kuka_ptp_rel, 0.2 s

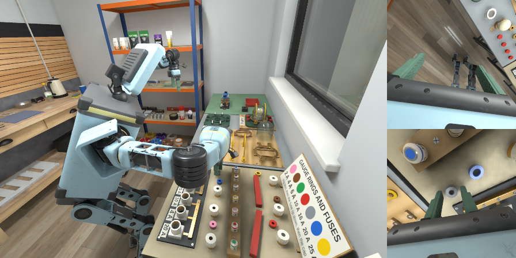R joints 132 55 -110 108 -86 78 -77, 492 -292 873, 0 0 -100, -79 -61 0, 38. L joints 160 47 -102 93 -61 107 -133, 479 282 1157, 0 0 -100, 0 -100 0, 110. Torso joints 376. Base. Camera 164 -874 1461, 30 83 -47, 93 -37 -6

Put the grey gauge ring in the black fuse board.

R: PTP_REL {A1 0.21, A2 -0.20, A3 -0.87, A4 -0.12, A5 0.01, A6 -0.68, A7 -0.04}
L: PTP_REL {A1 -0.11, A2 0.03, A3 -0.05, A4 0.08, A5 -0.04, A6 -0.10, A7 0.01}
SET_torso({t1 0.8})
